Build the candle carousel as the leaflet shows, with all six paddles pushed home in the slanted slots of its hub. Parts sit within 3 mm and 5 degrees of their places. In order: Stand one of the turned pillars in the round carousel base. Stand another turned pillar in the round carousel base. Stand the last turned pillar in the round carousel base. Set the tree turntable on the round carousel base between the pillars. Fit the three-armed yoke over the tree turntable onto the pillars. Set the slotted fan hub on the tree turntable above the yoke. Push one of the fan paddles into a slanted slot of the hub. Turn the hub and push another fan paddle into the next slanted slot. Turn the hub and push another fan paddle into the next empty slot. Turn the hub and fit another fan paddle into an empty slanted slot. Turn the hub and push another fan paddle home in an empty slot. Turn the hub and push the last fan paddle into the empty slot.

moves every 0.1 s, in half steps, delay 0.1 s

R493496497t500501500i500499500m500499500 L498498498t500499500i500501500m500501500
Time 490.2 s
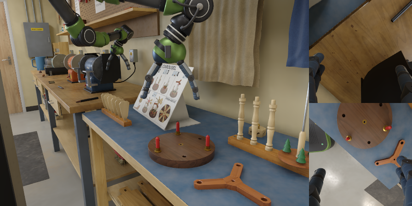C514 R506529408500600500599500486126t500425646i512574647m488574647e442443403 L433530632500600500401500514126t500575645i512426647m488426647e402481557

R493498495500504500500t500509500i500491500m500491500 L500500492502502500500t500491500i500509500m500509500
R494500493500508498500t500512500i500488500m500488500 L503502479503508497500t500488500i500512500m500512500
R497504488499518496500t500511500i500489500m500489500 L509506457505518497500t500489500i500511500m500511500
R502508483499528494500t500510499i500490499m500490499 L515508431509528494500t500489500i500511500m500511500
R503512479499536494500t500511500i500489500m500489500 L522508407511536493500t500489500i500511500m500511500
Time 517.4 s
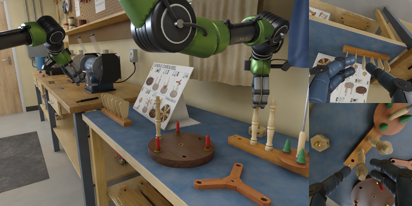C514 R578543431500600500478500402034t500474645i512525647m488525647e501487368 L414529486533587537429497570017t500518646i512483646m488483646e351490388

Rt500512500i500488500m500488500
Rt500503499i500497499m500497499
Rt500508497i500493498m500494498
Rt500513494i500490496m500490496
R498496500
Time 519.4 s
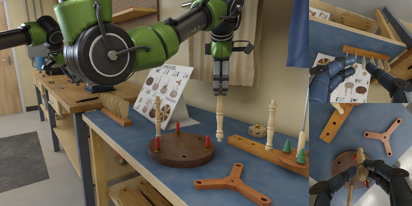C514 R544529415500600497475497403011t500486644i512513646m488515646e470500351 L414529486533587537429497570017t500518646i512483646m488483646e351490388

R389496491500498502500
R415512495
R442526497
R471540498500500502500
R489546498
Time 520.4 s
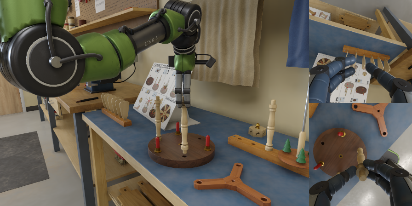C514 R517537412499600497475497403011t500486644i512513646m488515646e454500338 L414529486533587537429497570017t500518646i512483646m488483646e351490388

R500502500
R500504500
R500508500500500502500
R500510500
R500512500
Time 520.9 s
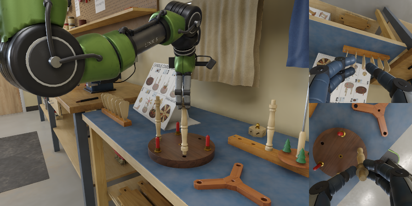C514 R517537412499600497475497403011t500486644i512513646m488515646e454500338 L414529486533587537429497570017t500518646i512483646m488483646e351490388

R500510500i500490496m500488495
R500510498
R500512498
R500512498
R498512498
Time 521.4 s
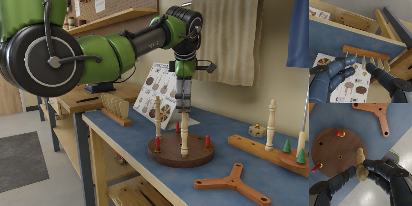C514 R517541412498600497476497403011t500486644i512513646m488515646e453500338 L414529486533587537429497570017t500518646i512483646m488483646e351490388

R498510498
R498512498
R500510500
hold
R500502498
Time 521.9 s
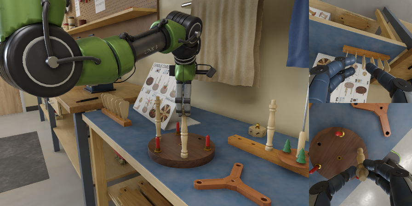C514 R517543412498600497475497403011t500486644i512513646m488515646e453500337 L414529486533587537429497570017t500518646i512483646m488483646e351490388

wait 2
Rt500511496i500491497m500489496
Rt500505498i500496498m500495498
Rt500499500i500501500m500501500
Rt500498500i500502500m500502500
Rt500497500i500503500m500503500
Rt500496500i500504500m500503500
Rt500491500i500509500m500508500
Rt500492501i500509501
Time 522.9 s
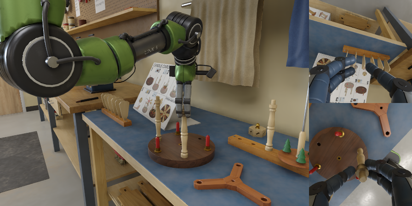C514 R517544412498600497475497403019t500482644i512517646m488519646e453500337 L414529486533587537429497570017t500518646i512483646m488483646e351490388

Rt500494501
Rt500497501
hold
R500494500
R500486500
R498468500
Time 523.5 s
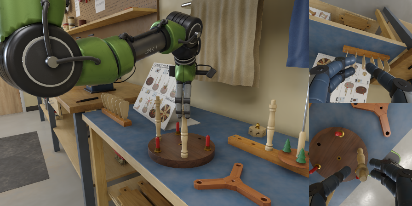C514 R517543412498600497475497403034t500474645i512525647m488525646e453500337 L414529486533587537429497570017t500518646i512483646m488483646e351490388

R498452498
R508442500
R524440499
R554454504
R586472507502500500500
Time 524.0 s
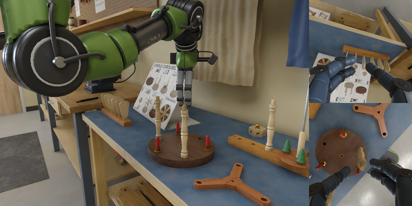C514 R519533412498600497475497403034t500474645i512525647m488525646e455501340 L414529486533587537429497570017t500518646i512483646m488483646e351490388

R609490512
R618498514502498500500
R622500513
R622500511502498498500
R622500511
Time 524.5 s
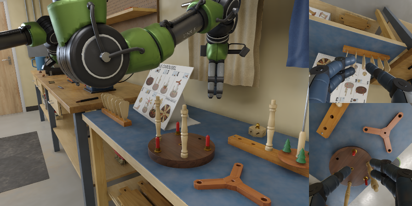C514 R540530415498600498476498403034t500474645i512525647m488525646e472499352 L414529486533587537429497570017t500518646i512483646m488483646e351490388

R620500512
R620498512502498498500
R619498510503498497500
R609502508
R592510506
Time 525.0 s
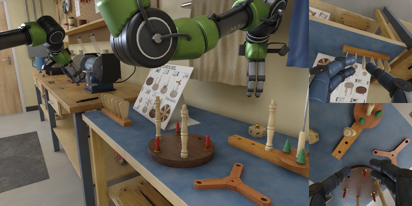C514 R571530418499600499478499403034t500474645i512525647m488525646e493492361 L414529486533587537429497570017t500518646i512483646m488483646e351490388

R564522504502500498500
R539532501
R516542500
R504544499
R498538500
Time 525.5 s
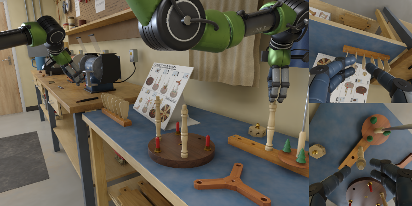C514 R586536419499600500478500402034t500474645i512525647m488525646e504486365 L414529486533587537429497570017t500518646i512483646m488483646e351490388

R498528498
R498516500
hold
hold
hold
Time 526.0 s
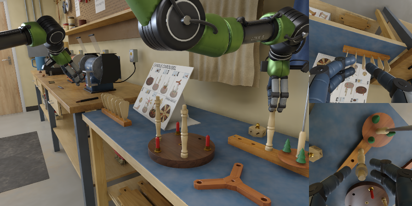C514 R586543419499600500478500403034t500474645i512525647m488525646e504486365 L414529486533587537429497570017t500518646i512483646m488483646e351490388

Rt500506500i500494500m500495500
Rt500512500i500488500m500489500
R498498498t500512500i500488500m500489500
Rt500505500i500495500m500494500
Rt500503500i500496500m500496500
Rt500505498i500497499m500497499
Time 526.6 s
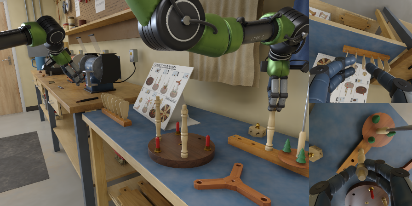C514 R586543419500600500478500403015t500484646i512515647m488517646e504486365 L414529486533587537429497570017t500518646i512483646m488483646e351490388

Rt500511495i500492497m500493497
Rt500516493i500489495m500489496
R498496498t500514494
R498490498m500488496
R498482498t500513494m500488495
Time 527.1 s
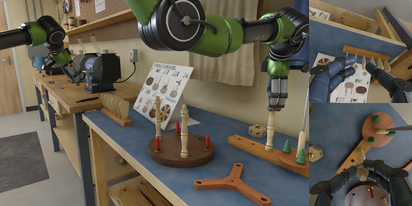C514 R586543419499600500478500403011t500486645i512513646m488516646e504486365 L414529486533587537429497570017t500518646i512483646m488483646e351490388

R498468500
R496456501
R487452507
R474454514498500500500
R450464526496500501500
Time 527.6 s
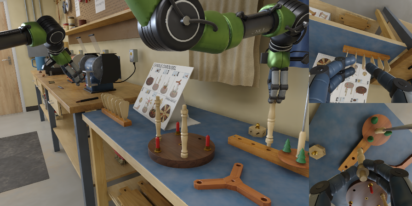C514 R585536420500600500478500403011t500487644i512513646m488516646e504486365 L414529486533587537429497570017t500518646i512483646m488483646e351490388

R429472539497500503500
R409480550497502503500
R398484554
R390486556498502500500
R390486556
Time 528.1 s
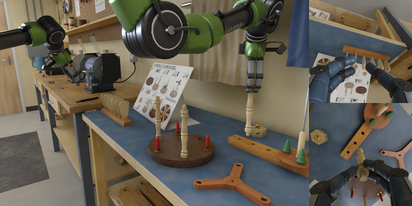C514 R569530429499600498477498403011t500487644i512513646m488516646e495490366 L414529486533587537429497570017t500518646i512483646m488483646e351490388

R390484556500502502500
R393486553500502502500
R402494547
R416502538500502500500
R438516526
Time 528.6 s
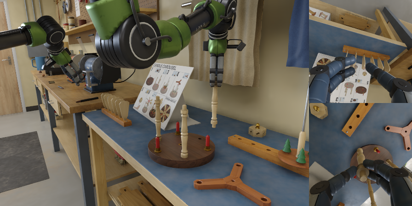C514 R547527440498600498476497403011t500487644i512513646m488516646e483494367 L414529486533587537429497570017t500518646i512483646m488483646e351490388

R460530515
R481540506
R494542501
R500534498
R499522496t500512495m500487495
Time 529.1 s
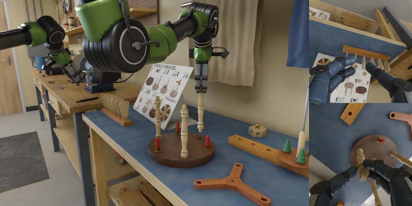C514 R536534445498600497475497403011t500487644i512513646m488516646e478496366 L414529486533587537429497570017t500518646i512483646m488483646e351490388

hold
R498502498
hold
hold
hold
R500500498
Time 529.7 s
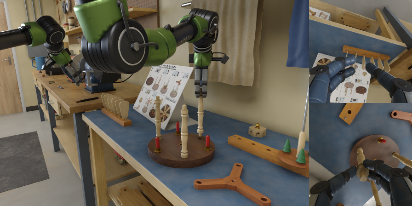C514 R536537445498600497475497403011t500487644i512513646m488516646e477496365 L414529486533587537429497570017t500518646i512483646m488483646e351490388

R500504498
R500508498498500500500
R500510500
R500510500
R500510500
R498510498
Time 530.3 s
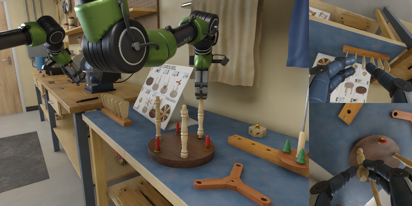C514 R536538446498600497475496403011t500487644i512513646m488516646e478496365 L414529486533587537429497570017t500518646i512483646m488483646e351490388

R498510498
R498510498
R500510498
R500510498
R500510498
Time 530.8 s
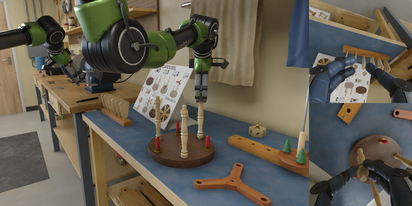C514 R536541446498600496475496403011t500487644i512513646m488516646e477496365 L414529486533587537429497570017t500518646i512483646m488483646e351490388

R498510498
Rm500486494
hold
hold
Rt500508497i500494498m500491497
Rt500502500i500499500m500498500
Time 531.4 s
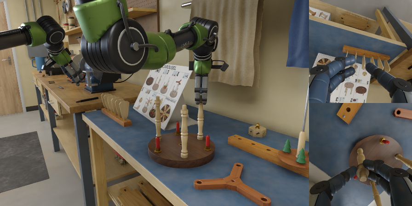C514 R536543446498600497475496403011t500486644i512513646m488516646e477496365 L414529486533587537429497570017t500518646i512483646m488483646e351490388

Rt500499500i500501500m500501500
Rt500498500i500502500m500502500
Rt500497500i500504500m500503500
Rt500494500i500507500m500505500
R500498498t500490500i500511500m500509500
Ri500508500m500506500
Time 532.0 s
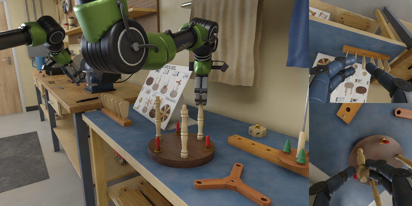C514 R536544446498600496475496403021t500481645i512518646m488521646e477496365 L414529486533587537429497570017t500518646i512483646m488483646e351490388

Rm500503500
hold
R500496498t500499500
R500488498t500499501
R500476498
R498458498
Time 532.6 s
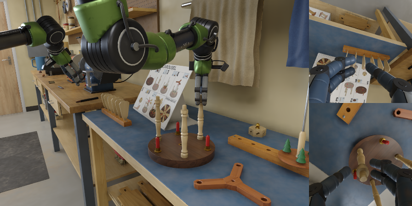C514 R536543446498600497475496403034t500474645i512525646m488525646e477496365 L414529486533587537429497570017t500518646i512483646m488483646e351490388

R503446495500502502500
R518444488501506504500
R539454475504514507500
R570472455507524511500
R593486442511532514500
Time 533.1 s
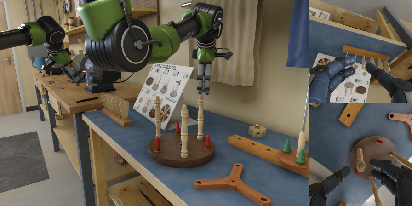C514 R538533444496600497473496404035t500473646i512525646m488525646e480495366 L414529486533587537429497570017t500518646i512483646m488483646e351490388

R608496432512536516500
R609498428514536515500
R608496426514538515500
R606496426514538515500
R606496426514540515500
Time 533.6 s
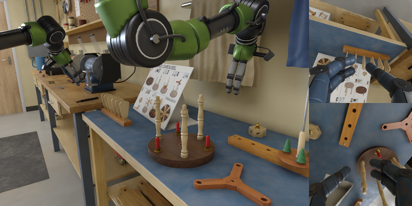C514 R562531429484598510447500415035t500473646i512525646m488525646e490493363 L414529486533587537429497570017t500518646i512483646m488483646e351490388

R603496423511538514500
R598502418511534512500
R591506412508528508500
R583514405505520503500
R575520405502516502500
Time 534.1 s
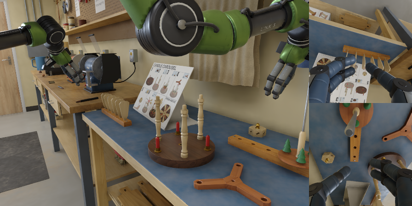C514 R586531412478594525425500434035t500473646i512525646m488525646e504488358 L414529486533587537429497570017t500518646i512483646m488483646e351490388

R567532409502514500500
R555544428502514500500
R533566464502512502500
R510582498502512502500
R495584515502510502500
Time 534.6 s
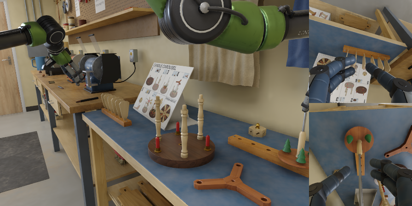C514 R601540394479593530418500443035t500473646i512525646m488525646e513483353 L414529485533587537429497570017t500518646i512483646m488483646e351490388

R488574519502506500500
R486558518
R487546515
R491532512
R494520508
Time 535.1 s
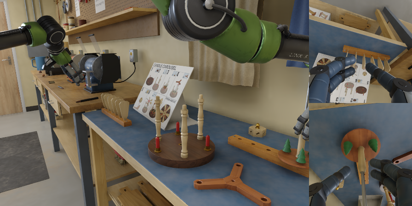C514 R600556398480593532415500447035t500473646i512525646m488525646e514482354 L414529486533587537429497570017t500518646i512483646m488483646e351490388

hold
R496502501
hold
hold
hold
Rt500506500i500495501m500495501
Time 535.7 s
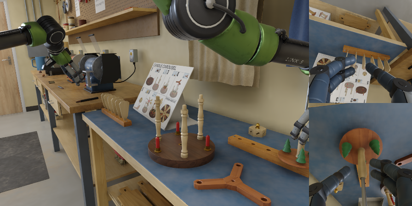C514 R599560399480593532415500447035t500473646i512525646m488525646e514481355 L414529485533587537429497570017t500518646i512483646m488483646e351490388

Rt500512500i500489501m500489501
Rt500513500i500489500m500488500
Rt500506500i500495500m500494500
Rt500506498i500495498m500494498
Rt500504500i500495500m500495500
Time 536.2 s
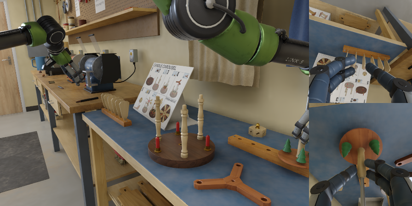C514 R599560399480593532415500447013t500485646i512515647m488515647e514481355 L414529485533587537429497570017t500518646i512483646m488483646e351490388

Rt500506498i500496499m500495499
Rt500510496i500493498m500492497
R498496500t500512494i500492496m500490495
R498490500m500491496
R498478500t500512495i500490496m500490496
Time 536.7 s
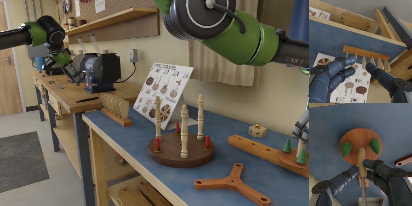C514 R599560399480593532415500447007t500489644i512513646m488512646e514481355 L414529485533587537429497570017t500518646i512483646m488483646e351490388

R498462500t500513495i500489496m500489496
R492450502i500488496
R483440508498496500500t500513494m500488495
R466438520494490499500t500513494i500488495
R444434535490482500500t500512494i500489495
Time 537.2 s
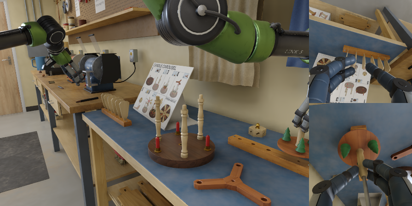C514 R598550400480593531416500445006t500490644i512512646m488512646e511484354 L414529485533587537429497570017t500518646i512483646m488483646e351490388

R423436548488476501500t500511495m500488495
R410434555488472501500
R400434558490472500500
R396432557492470502500
R394434557496470501500
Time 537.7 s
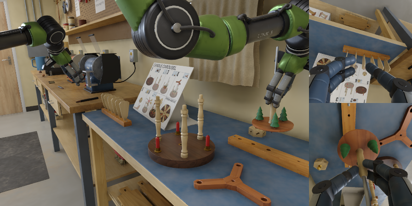C514 R579536411476595518428495431006t500490644i512512646m488512646e501489358 L414529486533587537429497570017t500518646i512483646m488483646e351490388

R396436555497470503500
R393438553498470502500
R391438552500468502500
R388440548500466502500
R385444545500464502500
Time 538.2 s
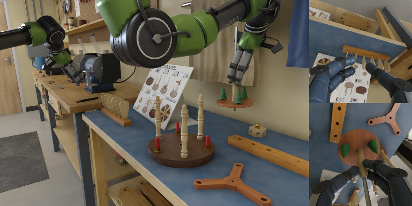C514 R555521423473596510447494416006t500490644i512512646m488512646e491493361 L414529486533587537429497570017t500518646i512483646m488483646e351490388

R382452539503464503500
R376470532503466503500
R377494528501468504500
R386530524500468502500
R406562521500470500500
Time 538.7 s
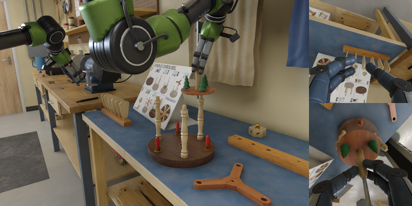C514 R531514431470595504469494405006t500490644i512512646m488512646e481496362 L414529486533587537429497570017t500518646i512483646m488483646e351490388

R440592516500474500500
R469606509500478498500
R488604503500484498500
R496592501500488498500
R498576498
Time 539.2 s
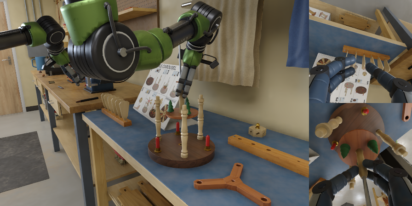C514 R517534434471596497488493401006t500490644i512512646m488512646e473498358 L414529486533587537429497570017t500518646i512483646m488483646e351490388

R498564498
R498556498
R498548498
R500536498
R500524498
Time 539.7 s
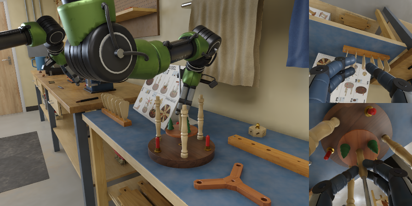C514 R517550434471596496491493401006t500490644i512512646m488512646e472499357 L414529486533587537429497570017t500518646i512483646m488483646e351490388

hold
hold
hold
hold
R498502498500500502500
R498506498
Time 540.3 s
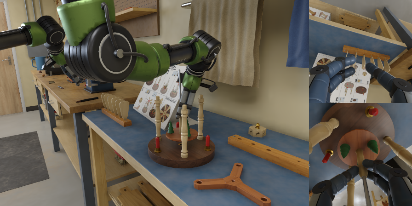C514 R517553434471596496491493401006t500490644i512512646m488512646e472499357 L414529486533587537429497570017t500518646i512483646m488483646e351490388

R498510500499500504500
R498510500
R498510500
R498510498
R498510498
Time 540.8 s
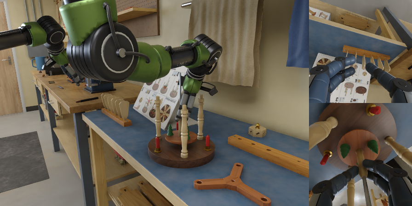C514 R517555435469595495491492401006t500490644i512512646m488512646e473499357 L414529486533587537429497570017t500518646i512483646m488483646e351490388

R498512498
R500512498
R500512498t500510496i500488495m500487495
R500510498
R498510498
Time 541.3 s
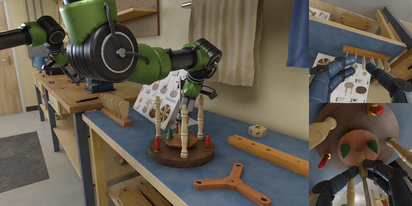C514 R517559434469595495491492401006t500489644i512512646m488512646e473498357 L414529486533587537429497570017t500518646i512483646m488483646e351490388

R498508498
hold
R500498498t500510496i500489495m500489495
hold
hold
hold
